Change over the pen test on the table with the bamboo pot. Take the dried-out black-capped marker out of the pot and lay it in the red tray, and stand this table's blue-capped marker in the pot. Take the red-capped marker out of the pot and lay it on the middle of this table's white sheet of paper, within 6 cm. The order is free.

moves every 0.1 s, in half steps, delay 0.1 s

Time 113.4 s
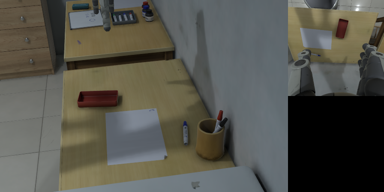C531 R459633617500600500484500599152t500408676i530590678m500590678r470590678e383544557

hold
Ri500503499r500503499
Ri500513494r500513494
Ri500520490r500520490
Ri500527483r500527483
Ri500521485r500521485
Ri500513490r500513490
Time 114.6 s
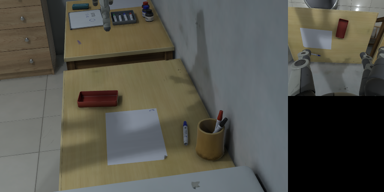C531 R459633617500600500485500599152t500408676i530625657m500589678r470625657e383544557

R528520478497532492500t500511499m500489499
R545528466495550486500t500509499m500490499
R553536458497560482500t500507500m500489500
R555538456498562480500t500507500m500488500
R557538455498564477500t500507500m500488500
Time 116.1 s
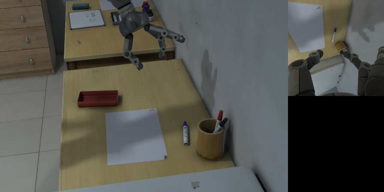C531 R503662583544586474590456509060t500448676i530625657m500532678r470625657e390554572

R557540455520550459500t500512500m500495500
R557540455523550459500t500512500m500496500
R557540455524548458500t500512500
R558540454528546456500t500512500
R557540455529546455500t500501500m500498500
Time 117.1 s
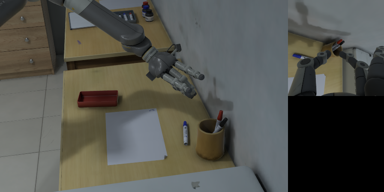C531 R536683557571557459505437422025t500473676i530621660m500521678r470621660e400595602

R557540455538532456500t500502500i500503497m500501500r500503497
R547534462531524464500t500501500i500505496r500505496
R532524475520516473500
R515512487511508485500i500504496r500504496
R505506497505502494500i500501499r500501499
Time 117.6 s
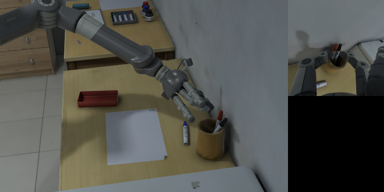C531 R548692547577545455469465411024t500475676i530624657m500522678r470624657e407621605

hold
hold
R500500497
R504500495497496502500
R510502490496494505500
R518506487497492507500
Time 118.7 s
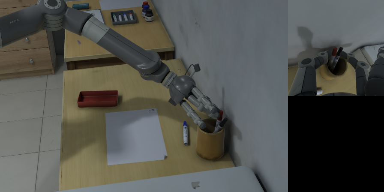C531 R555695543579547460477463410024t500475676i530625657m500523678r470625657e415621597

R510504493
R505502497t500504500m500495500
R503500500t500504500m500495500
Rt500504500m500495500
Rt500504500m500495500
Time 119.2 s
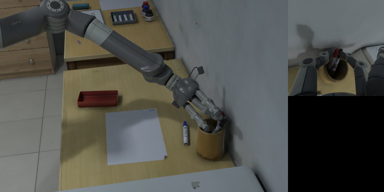C531 R557696542579547461477463410015t500479676i530625657m500518678r470625657e417622595

Rt500503499i500499501m500495498r500499501
Rt500509496i500495505m500485493r500495505
Rt500515493i500493506m500477488r500493506
Rt500516493i500492507m500476488r500492507
Ri500491507m500477489r500491507
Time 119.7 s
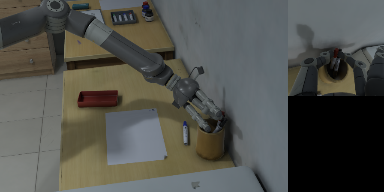C531 R557696542579547461477463410009t500482675i530620661m500514677r470620661e417622595

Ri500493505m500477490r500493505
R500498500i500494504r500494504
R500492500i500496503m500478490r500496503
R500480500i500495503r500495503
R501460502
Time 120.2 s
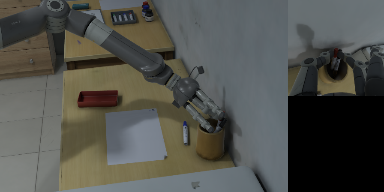C531 R557696542579547461477463410008t500482675i530609669m500513677r470609669e417621595

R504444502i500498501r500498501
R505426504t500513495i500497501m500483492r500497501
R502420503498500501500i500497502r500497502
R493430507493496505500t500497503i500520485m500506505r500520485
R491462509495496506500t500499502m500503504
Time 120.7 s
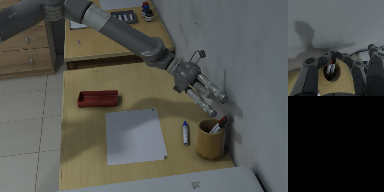C531 R558679542579547461478463410000t500488673i530603673m500505674r470603673e416608593

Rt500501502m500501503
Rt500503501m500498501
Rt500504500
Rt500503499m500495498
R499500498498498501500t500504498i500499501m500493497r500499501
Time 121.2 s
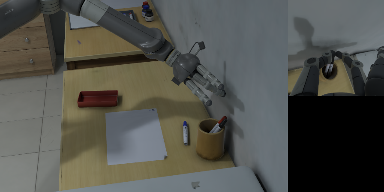C531 R557674544578549461480460410000t500487676i530624657m500508679r470624657e414603593

R495502496493490505500t500498499i500499500m500500498r500499500
R490500493486482508500t500489500i500501500m500512500r500501500
R481500487478470513500t500485500m500518500
R476504483470458516500
R472504481465450517500
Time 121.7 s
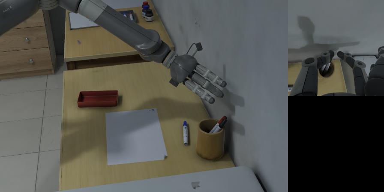C531 R555674542580550467496449414014t500480676i530624657m500517678r470624657e414596590

R470506482465448517500
R471504484465448513500
R472504481464448511500e506464459
R472506481464446508500e506476467
R472506481465446505500
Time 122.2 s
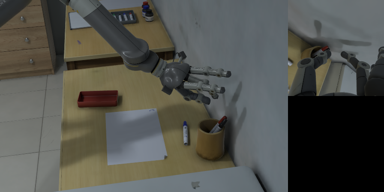C531 R547676538584553489540426446029t500473676i530625657m500526678r470625657e415582578

R473506480464448501500
R475504478463448499500
R476506480463448497500
R483508480464448494500e525522483
R497514482463446489500e533538481
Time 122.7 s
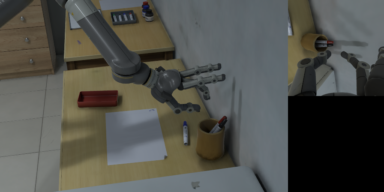C531 R539678534583555513555416502030t500473676i530625657m500526678r470625657e418581572

R512520486464446487500
R520522486465448485500
R521522485467448481500
R522524487468448479500e542558456
R524524488468448476500e539562455
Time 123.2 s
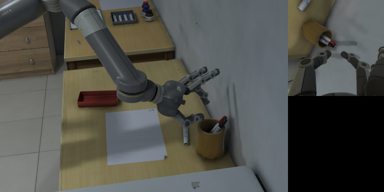C531 R541683530577553535529421554030t500473676i530625657m500526678r470625657e428593564

R522524489470448472500
R524524488472450471500
R524524488473452468500
R522522489474452467500
R522522489476454466500
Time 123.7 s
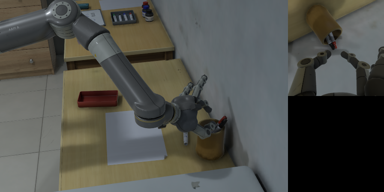C531 R548689528567548557476442578030t500473676i530625657m500526678r470625657e438610548

R519520489480460468500
R513516494487472475500
R508508497493484483500
R504502499497494492500
hold
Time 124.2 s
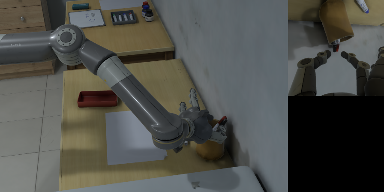C531 R552694526558542570439466571030t500473676i530625657m500526678r470625657e441624533

hold
R502502503502498503500t500498500m500502500
R507504507502496506500
R514510512503496508500t500498500
R517512520504496509500
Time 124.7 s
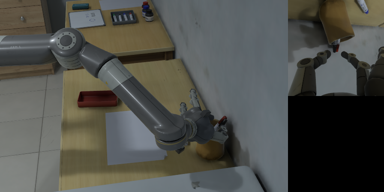C531 R553695527556543571438465570032t500471676i530625657m500527678r470625657e441625531

R518512522503496508500
R515512521
R512510516
R510508515
R507504510
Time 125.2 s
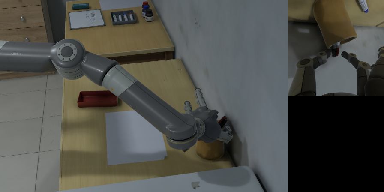C531 R557698532552544574438460567034t500470676i530625657m500527678r470625657e441632527

R503504505
hold
hold
Rt500504500m500496500
Rt500505500m500495500
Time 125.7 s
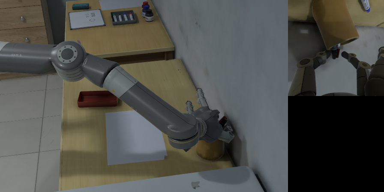C531 R558699534552544573438460568033t500471676i530625657m500527678r470625657e441633527

Rm500495500
Rt500505500m500495500
Rt500505500m500495500
Rt500505500m500495500
Rt500505500m500495500
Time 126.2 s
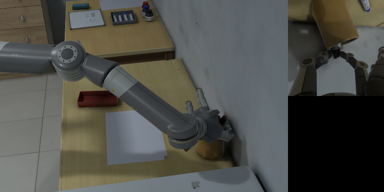C531 R558699534552544573438460568018t500478676i530625657m500520678r470625657e441633527

Rt500505500m500495500
Rt500505500m500495500
Rt500502499m500495498
Rt500508496i500495504m500485493r500495504
Rt500514493i500493506m500476488r500493506
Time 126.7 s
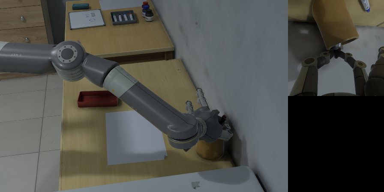C531 R558699534552544573438460568011t500482676i530624657m500516678r470624657e441633527

Rt500516493i500492506m500475488r500492506
Ri500492506r500492506
Ri500492506r500492506
Ri500492505r500492505
Ri500492505r500492505
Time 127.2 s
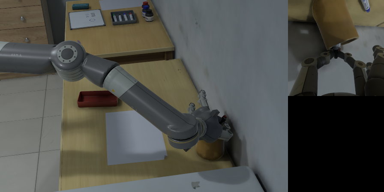C531 R558699534552544573438460568008t500483675i530612666m500514677r470612666e441633527

Ri500492505r500492505
Ri500492504r500492504
Rt500511495i500495503m500482492r500495503
Rt500504499i500502499m500494498r500502499
Rt500499500i500505497m500501500r500505497
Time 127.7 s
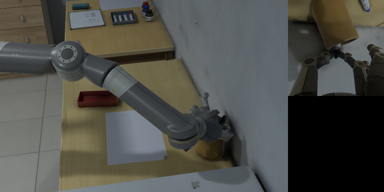C531 R558699534552544573438460568008t500483675i530602672m500514677r470602672e441633527

Rt500498500m500502500
Rt500497500m500502500
hold
Ri500501500r500501500
R502500503i500506496m500501500r500506496
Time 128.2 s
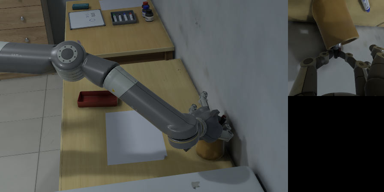C531 R558699534552544573438460568015t500480675i530607669m500518678r470607669e441633527

R505502507t500499500i500512493m500502500r500512493
Ri500511493r500511493
Ri500507494r500507494
Rt500503500i500506494r500506494
Rt500504500
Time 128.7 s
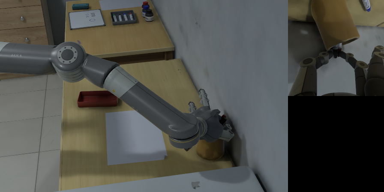C531 R559699535552544573438460568018t500479675i530617663m500520678r470617663e441634527

hold
Rt500500499m500497499
Rt500502499i500504497m500491497r500504497
Ri500502498r500502498
Rt500503499i500501499m500493498r500501499
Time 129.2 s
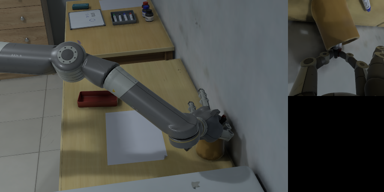C531 R559699535552544573438460568014t500481675i530620661m500519678r470620661e441634527

Ri500499501r500499501
Rt500503499i500496503r500496503
Ri500497502r500497502
Rm500494498
Ri500497502r500497502
hold
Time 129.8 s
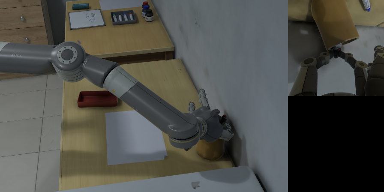C531 R559699534552544573438460567012t500482675i530615664m500517677r470615664e441634527

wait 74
Rt500502500
hold
hold
Rt500503499
hold
hold
hold
R501502502502500499500
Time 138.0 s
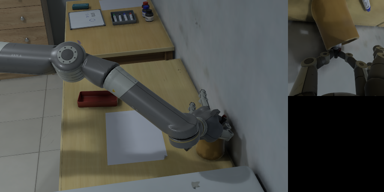C531 R559699534552544574438460567012t500482675i530614665m500517677r470614665e441634527

R501502502503498498500t500501500i500502499m500496499r500502499
R502504499508496494500t500499500i500506495m500499500r500506495
R502504499513496491500t500496501i500509493m500502501r500509493
R502504499514494488500t500496501i500508493m500503501r500508493
R501504502515494487500t500496501m500503501
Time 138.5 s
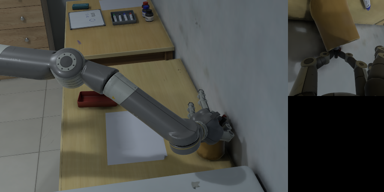C531 R559699534552537577435459564013t500481675i530620661m500517677r470620661e441638522

R502504499513496491500t500496501
R500502497508498494500t500503500i500502498m500496500r500502498
R499500498504498495500t500505500m500494500
hold
R500500500502500499500t500501499m500496498
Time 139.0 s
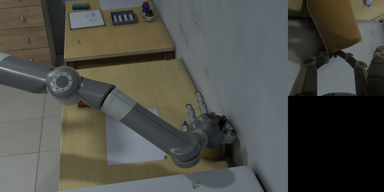C531 R559700535551526582429459557015t500480676i530621660m500518679r470621660e438647513

Rt500505498i500501499m500488495r500501499
Rt500510495i500498502m500480491r500498502
Rt500514494i500494505m500476489r500494505
Ri500493506r500493506
Rt500508497i500493505m500490496r500493505
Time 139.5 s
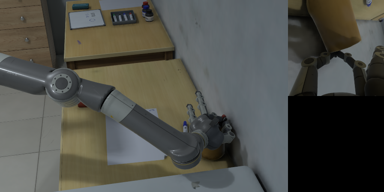C531 R559699534551525582429459557002t500485674i530618663m500510676r470618663e438648512

hold
Rt500506498i500497502r500497502
Rt500503499m500494498
Rt500501500i500499500m500498499r500499500
R498500501t500499500i500501499m500501500r500501499
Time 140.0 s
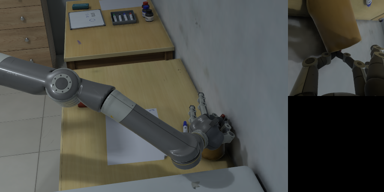C531 R559700534551525582429459557000t500487673i530610669m500510676r470610669e438648512

R497498502t500497500i500502499m500502500r500502499
R498496504t500496500m500503500
R495494503t500495500m500504500
R493494505t500488501i500506495m500513501r500506495
R495494511t500489502i500507494m500513502r500507494
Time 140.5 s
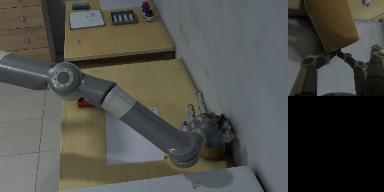C531 R558699535551525582429459557009t500482674i530612668m500514676r470612668e439645515

R496496512t500491502i500509493r500509493
R495496513t500495501i500508493m500505501r500508493
R494496516t500497501
R495496518i500502498m500502500r500502498e504490527
R495496518i500503497r500503497
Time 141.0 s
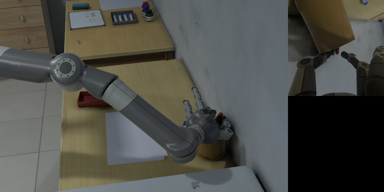C531 R557698539551525582429459557031t500472676i530620661m500526678r470620661e440640521

R495496518t500499500i500503497r500503497
R494496516i500505496r500503497
R497498510i500505496r500503497
R498496504r500506495
R499494496i500503497
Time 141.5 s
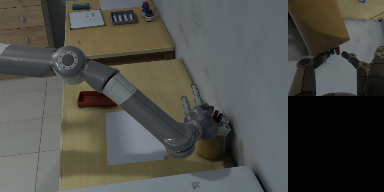C531 R556697543551525582429459557034t500470676i530623659m500527678r470618663e441637527

R500492486r500505496
R497484478r500503497
R491476477500502500500t500503500m500497500
R485472482496508498500t500504499i500499501m500494499r500499500
R479472491492514499500t500502500i500501500m500498500r500501499
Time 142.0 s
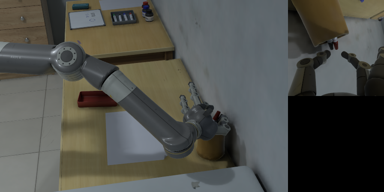C531 R554693538553526581430459558031t500472676i530624657m500526678r470624657e441633526

R477478502486520498500t500505499i500498501m500493498r500499501
R477488509483526497500t500500501i500500499m500501500r500501499
R475494513482528495500i500501499m500502501
R473494517477534495500t500499500r500501499e465454627
R471494518472540495500e448466649
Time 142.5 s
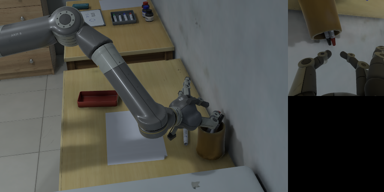C531 R548688538570534563444472578027t500473676i530621660m500524678r470624657e439614549

R468492520469544495500i500504496
R469492519469544495500i500503497
R470492516472544495500
R473494517476542497500
R478496513480532499500
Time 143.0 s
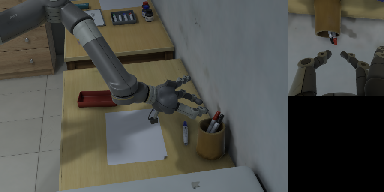C531 R540686542589541520479497598027t500474676i530622659m500525678r470625657e421609587

R484496509487522499500
R492498503494512499500
hold
hold
hold
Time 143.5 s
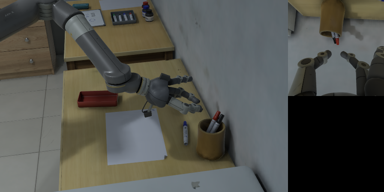C531 R537686544591542505493505600027t500474676i530622659m500525678r470625657e410611600

hold
R501500502
R501502502
hold
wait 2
R501498502507506500500
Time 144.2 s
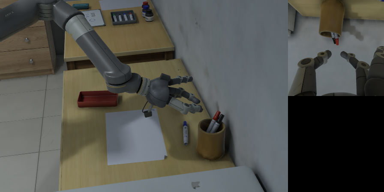C531 R537686544591542505493505600027t500474676i530622659m500525678r470625657e410612600

R502500503518514502500e497488500
R503500505533524501500
R506500505544532500500
R507498507552536500500
R506498505555538498500
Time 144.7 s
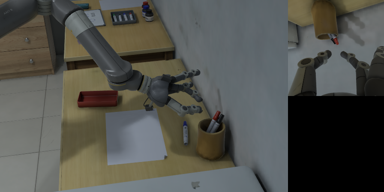C531 R539686545591542498513476596027t500474676i530622659m500525678r470625657e410606599

R505500507555538498500
R506500508554538496500
R507500507554538494500
R507500507554538494500
R507500507553538492500
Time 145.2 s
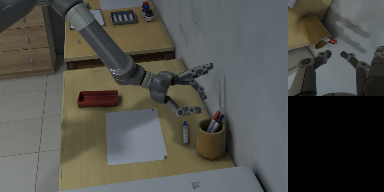C531 R540686547590542487541431559027t500474676i530622659m500525678r470625657e410597594

R506500508552538490500
R506500508552536488500
R507500507551536486500e494512512
R506500505551538486500
R506502508552538483500
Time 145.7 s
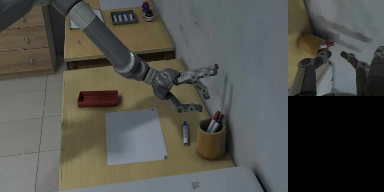C531 R542686548588542476543410500027t500474676i530622659m500525678r470625657e410596594

R507500507551538481500
R506502505551536481500
R506508508551536479500
R506512505548536478500
R506512505535526483500
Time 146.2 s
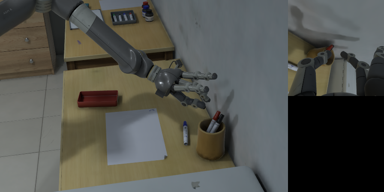C531 R544688550584541465515419443027t500474676i530622659m500525678r470625657e408604600

R504510502522516489500
R502508499517514490500
R502510499516514491500
R502510503516512491500
R503508505517512490500
